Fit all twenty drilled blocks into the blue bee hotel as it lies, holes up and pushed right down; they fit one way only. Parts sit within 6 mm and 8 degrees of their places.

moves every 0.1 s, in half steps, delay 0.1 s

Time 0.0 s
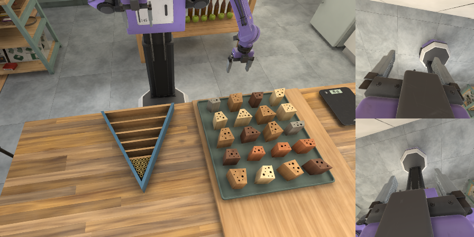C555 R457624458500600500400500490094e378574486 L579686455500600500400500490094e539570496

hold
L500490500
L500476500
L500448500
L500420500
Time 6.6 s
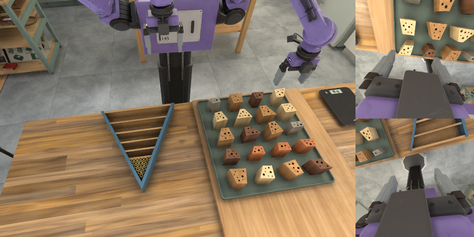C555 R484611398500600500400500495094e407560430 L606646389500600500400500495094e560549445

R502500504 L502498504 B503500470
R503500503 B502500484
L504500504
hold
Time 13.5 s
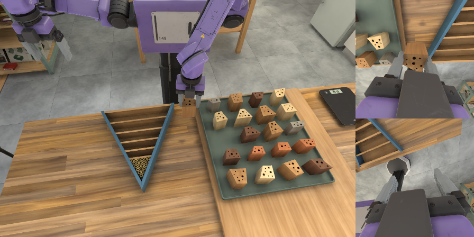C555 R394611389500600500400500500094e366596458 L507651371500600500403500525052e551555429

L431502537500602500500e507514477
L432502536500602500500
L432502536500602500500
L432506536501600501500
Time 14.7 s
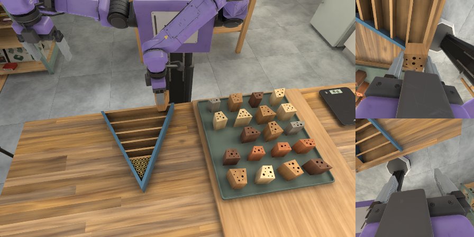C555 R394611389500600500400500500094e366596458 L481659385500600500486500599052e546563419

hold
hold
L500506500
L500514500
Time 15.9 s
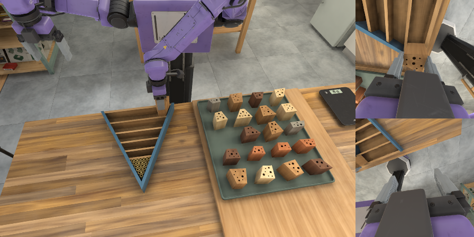C555 R394611389500600500400500500094e366596458 L481669385500600500486500599052e543567417

L507534501
L506534500
L503534500
L501532501
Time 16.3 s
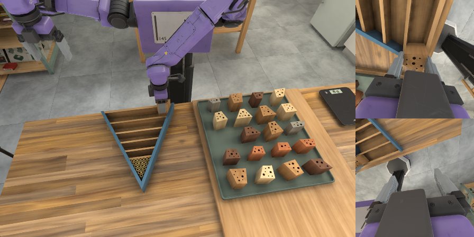C555 R394611389500600500400500500094e366597458 L482675385500600500486500599052e542570415

L501528501
L500524500
L500516500
hold
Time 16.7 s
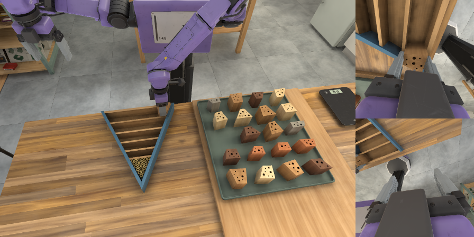C555 R394611389500600500400500500094e366597458 L482680385500600500486500599052e540572413

hold
L500502500500500500510
L500502500500500500507
hold
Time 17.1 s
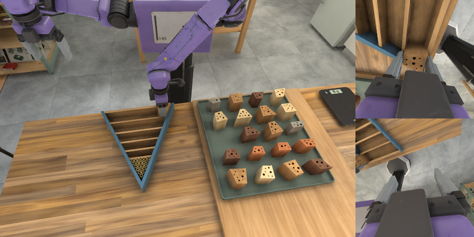C555 R394611389500600500400500500094e366597458 L482680385500600500486500599061e540572413

hold
L501496501
L501480501
L503460500
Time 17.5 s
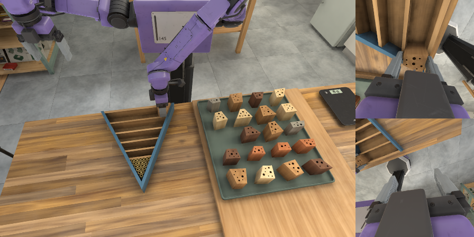C555 R394611389500600500400500500094e366597458 L482679385500600500486500599059e540571414

L511434494
L528420487500498500507
L558430475
L587450461501496499500
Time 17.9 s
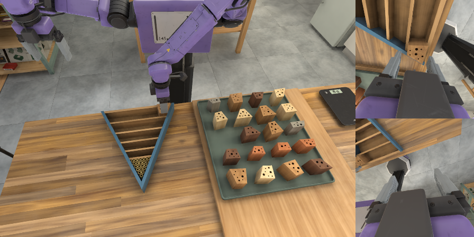C555 R394611389500600500400500500094e366597458 L486667383500600499485501599066e547565417

L610474451
L618488448503496500500e589498497
L621494451500496500500e591502499
L622496455500494500500
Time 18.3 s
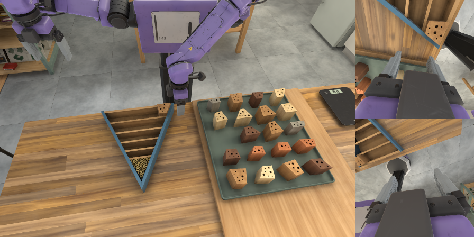C555 R394611389500600500400500500094e366597458 L505664374499600500483500598066e563564417

L623496458500494500500
L626498460501494499500
L626498463500494497500
L627500464500494497500
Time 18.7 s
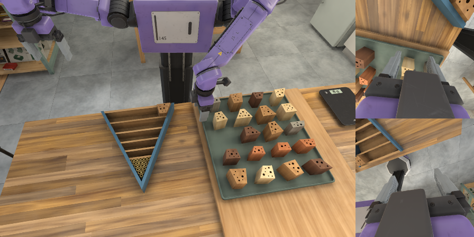C555 R394611389500600500400500500094e366597458 L527663367499600500479500598066e577565419

L626500469e576516521
L627500470500494500500
L628500473
L628500476499494499500
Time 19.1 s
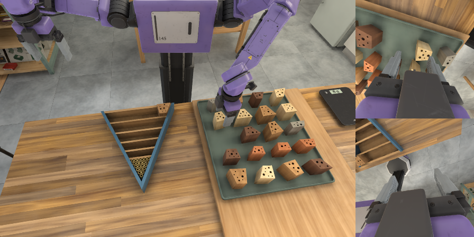C555 R394611389500600500400500500094e366597458 L547663362499600500476500597066e587567422

L629502480500494497500
L629504483500494497500e561526528
L630504486501494499500
L630506488
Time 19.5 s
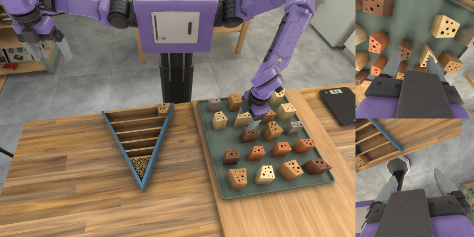C555 R394611389500600500400500500094e366597458 L572664358500600500473500596066e601572428

L630506491500496500500
L624510494499496499500
L598514497
L566520498
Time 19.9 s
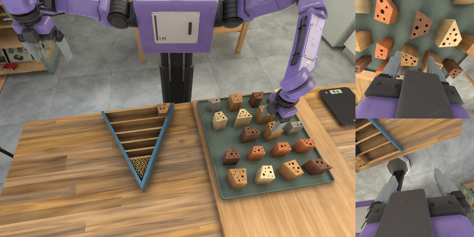C555 R394611389500600500400500500094e366597458 L593665357499600500471500596066e609577433

L535516500
hold
hold
L500500500
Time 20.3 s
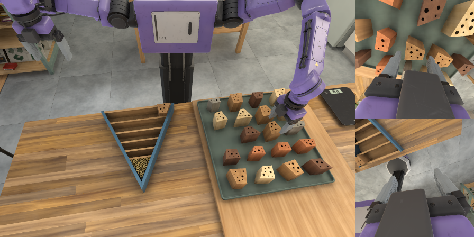C555 R394611389500600500400500500094e366597458 L598667357500600500471500596066e611579433

hold
hold
L500508500e506508497
L499518499
L500528500
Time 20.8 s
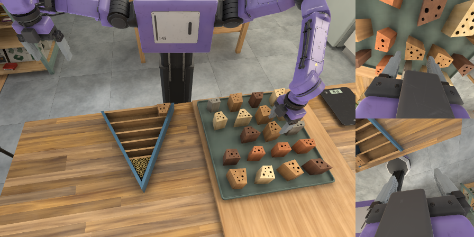C555 R394611389500600500400500500094e366596458 L598669357500600500471500596066e611580433

L499532499
L500530500
L500526500
L500516500
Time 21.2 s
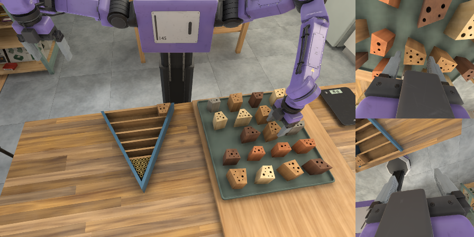C555 R394611389500600500400500500094e366596458 L598674357500600500471500596066e611581431

L500510500
L500504500
L500502500500500500460
L500500500500500500460
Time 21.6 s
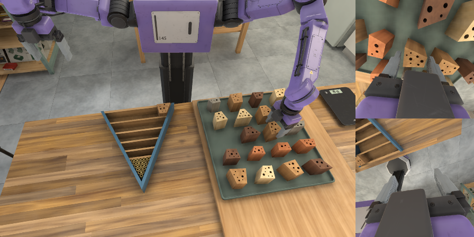C555 R394611389500600500400500500094e366596458 L598675357500600500471500596066e611582430

L500500500500500500460
L500500500500500500490
L500496500500500500490
L500480500500500500490
L500458500
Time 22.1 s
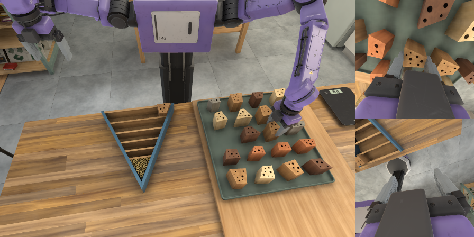C555 R394611389500600500400500500094e366596458 L598675357500600500471500596052e611582431

L499430501
L496410502
L485402502e491468524
L468408503e487468518
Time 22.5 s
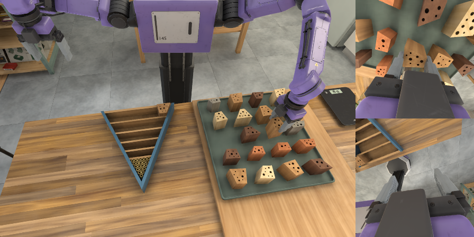C555 R394611389500600500400500500094e366596458 L597663357500600499471500596052e610577435

L432436506501502499500
L400462509501504499500
L377484513
R497500500 L369490513501504501500
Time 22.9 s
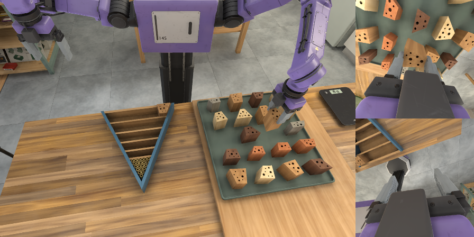C555 R394611389500600500400500500094e366596458 L588653358501600500471500596052e607572435

L368494515500506503500e451474477
L366496516500506503500e449478475
L369496519499506501500e445480474
L368498520
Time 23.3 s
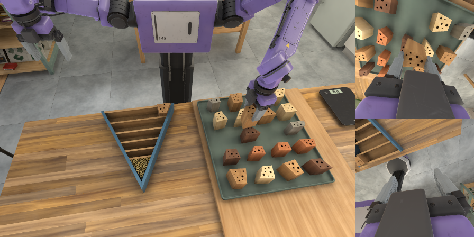C555 R394611389500600500400500500094e366596458 L562652360500600500475500597052e595565430

L368496523500506500500
L367498525501506501500
L368498526501506501500
L370500527500504503500
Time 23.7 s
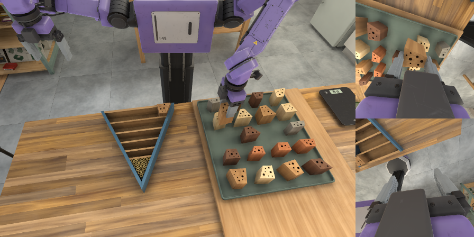C555 R394611389500600500400500500094e366596458 L539651364501600500478500597052e582562426

L371500529499504501500e427492479
L370500530499506501500
L370500533
L371502534500506503500
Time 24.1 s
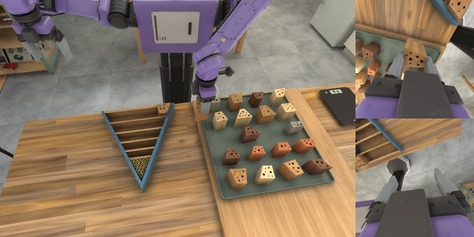C555 R394611389500600500400500500094e366596458 L517651369501600500481500598052e568560422

L371502537
L373504538501506501500
L374504540
L376506541499504501500
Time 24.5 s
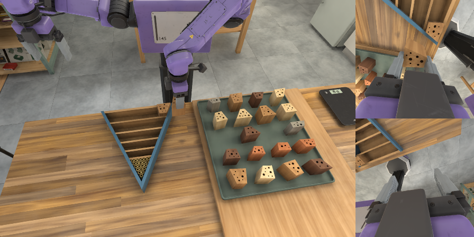C555 R394611389500600500400500500094e366596458 L494652376501600500483500599052e552561421

L386512539499504501500
L400520536e429524495
L429530525
L459536512
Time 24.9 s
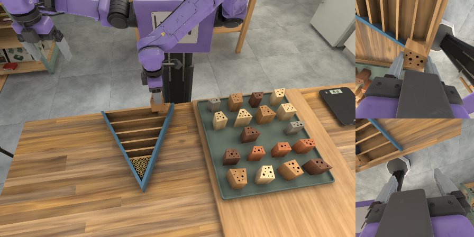C555 R393611389500600500400500500094e366596458 L475655383501600500486500599052e539565420

L483526504
hold
L500502500
hold
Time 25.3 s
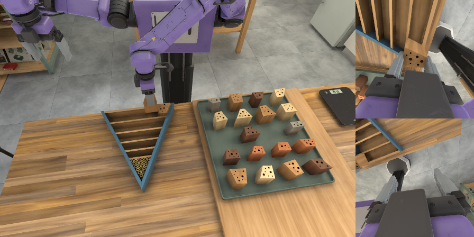C555 R394611389500600500400500500094e366596458 L471659383500600500486500599052e537566420

hold
L500506500
L501514499
L501524499
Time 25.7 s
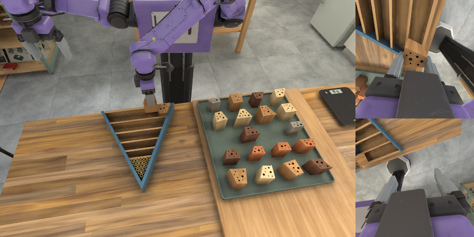C555 R394611389500600500400500500094e366596458 L471659383500600500486500599052e537567419

L501530499
L500534500
L501536501
L501530501
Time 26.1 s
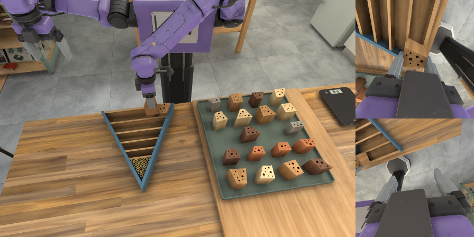C555 R394611389500600500400500500094e366596458 L471665383500600500486500599052e535569418

L501526501
L503524500
L504530501e504516484
L506534503e510522477
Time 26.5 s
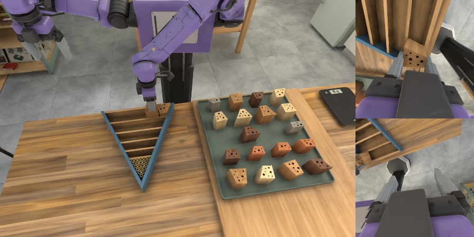C555 R394611389500600500400500500094e366596458 L471670383500600500486500599052e534571416

L506536503
L504534501
L503532500
L500530500
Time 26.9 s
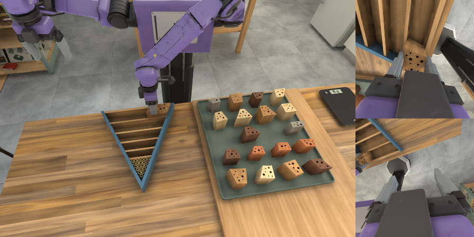C555 R394611389500600500400500500094e366596458 L472676384500600500486500599052e535574414

L500524500e501518487
L500514500
hold
hold
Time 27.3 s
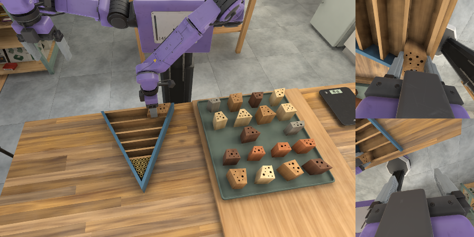C555 R394611389500600500400500500094e366597458 L472680384500600500486500599052e535577412

hold
hold
L500502500500500500510
L500502500500500500507
hold
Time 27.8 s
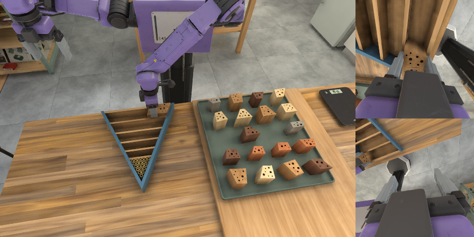C555 R394611389500600500400500500094e366597458 L472680384500600500486500599060e535577412

hold
L500488500
L501470501
L508444494
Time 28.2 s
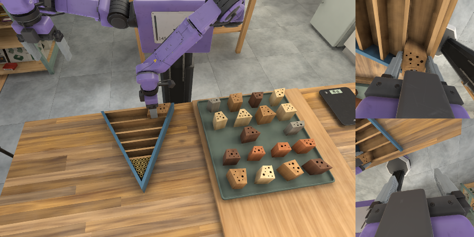C555 R394611389500600500400500500094e366596458 L472678383500600500486500599059e535576412

L521420486
L542420468500500500507
L570440450
L596466439
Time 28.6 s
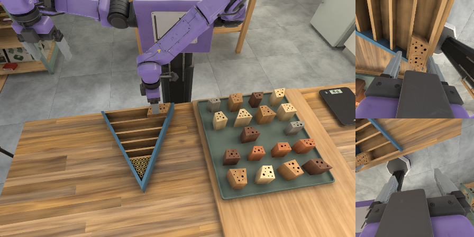C555 R394611390500600500400500500094e366597458 L478666379500600499486501599066e543570414

L616482441501498499500e589492489
L625490455
L632496474
L634498492500498500500
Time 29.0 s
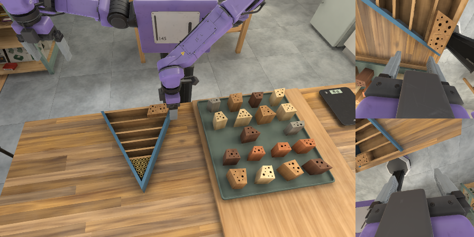C555 R394611389500600500400500500094e366596458 L496663371500600500485500599066e555569413

L635498509
L633500524
L633502535501498499500e603486548
L629502545e603490556
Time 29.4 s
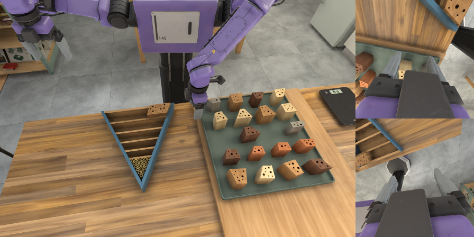C555 R394611389500600500400500500094e366596458 L523663373499600500484500599066e577564420

L628502552e601494565
L624504559e598496573
L620504564500498497500e596502582
L618506570
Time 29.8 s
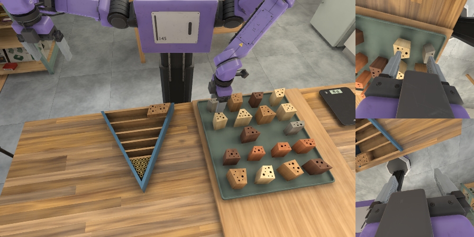C555 R394611389500600500400500500094e366596458 L545664382499600500483500599066e595564432

L615506573
L599512566
L573518550
L544520532
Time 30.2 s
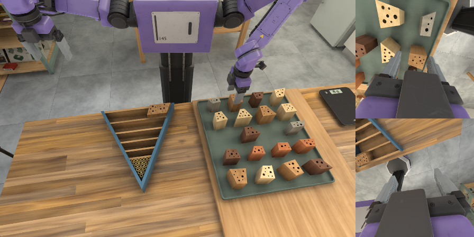C555 R394611389500600500400500500094e366596458 L561665393499600499483501598066e607566446

hold
L507506504
hold
L501500501
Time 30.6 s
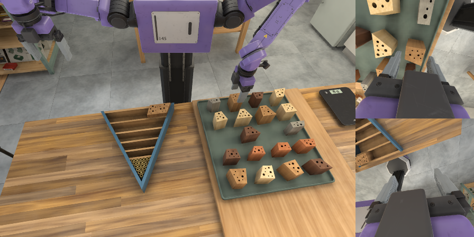C555 R394611389500600500400500500094e366596458 L565668395500600500483500598066e611568450

hold
L501504501
L500512500
L500522500
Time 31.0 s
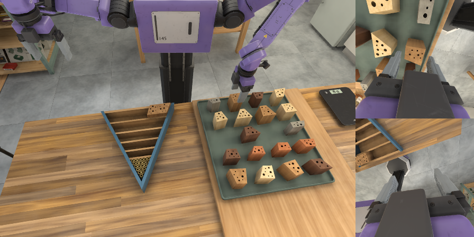C555 R394611389500600500400500500094e366596458 L565668396500600500483500598066e610568449

L501530499
L501532501e506514481
L501528501e506514484
L500522500e504510487
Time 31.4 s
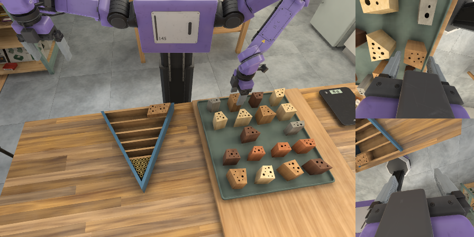C555 R394611389500600500400500500094e366596458 L565673396501600500482500598066e610569447

L500514500e500504492
Le500502494
L500502500
L500500500500498500460
